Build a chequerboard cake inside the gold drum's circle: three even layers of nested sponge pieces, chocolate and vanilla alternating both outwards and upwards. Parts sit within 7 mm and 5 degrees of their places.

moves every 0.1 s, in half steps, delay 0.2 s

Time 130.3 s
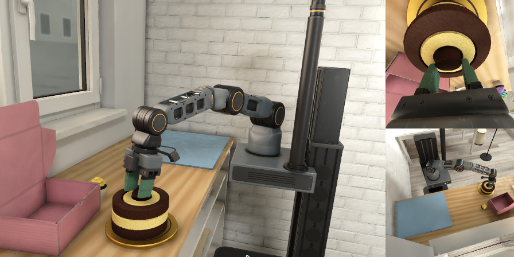C512 R468585441486598484574500433047e532530511

hold
R500500500
hold
hold
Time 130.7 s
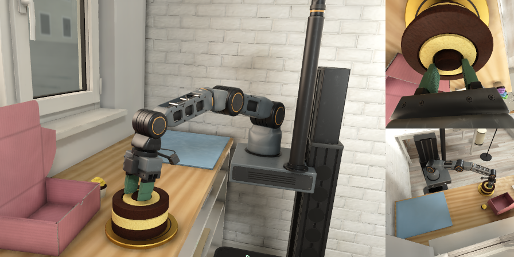C512 R468586441486598484574500433053e532530511

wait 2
R500484500
R502466501
R507440507503500499500
R515422517505500496540
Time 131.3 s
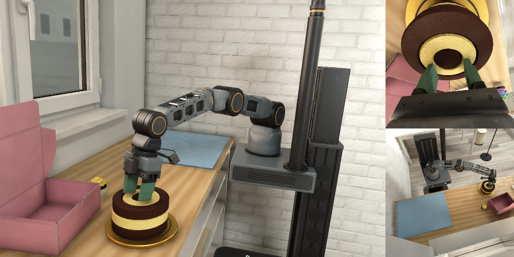C512 R468584441486598484574500433054e532529511

R535418538508500491500
R552426559512500489500
R565442575516500487500
R568460578517500485500
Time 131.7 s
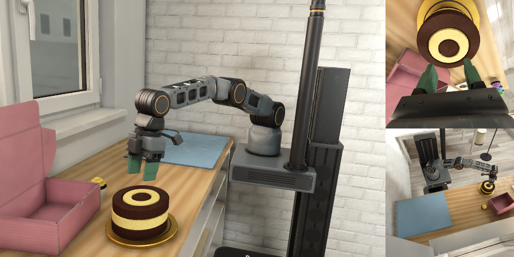C512 R473569447490599489574500433059e536513516

R556478564513500487500
R540486544508500491500
R520494523506500495500
hold
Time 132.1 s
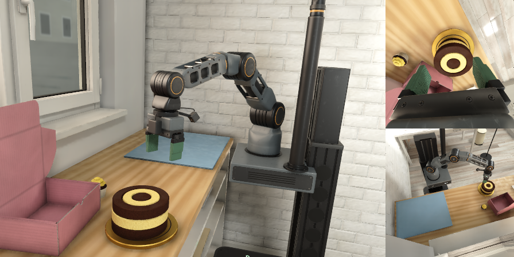C512 R485561461498600498574500433094e543498524

hold
hold
hold
R497500501 B499500500
